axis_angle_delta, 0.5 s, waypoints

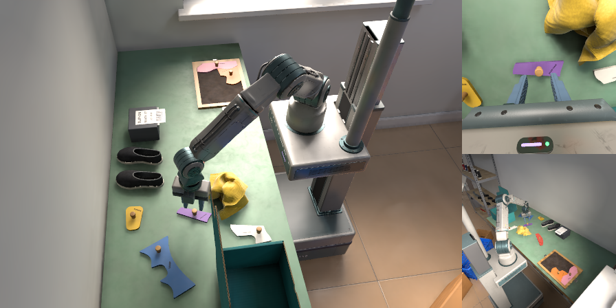R 528 323 864, 0 -1 -100, -94 35 0, 41. Base. Camera 535 1014 1936, -12 -63 -77, -99 16 1

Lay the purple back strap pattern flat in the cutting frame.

position: 0.0 -0.1 -4.1
base: 0.0 0.0 0.0
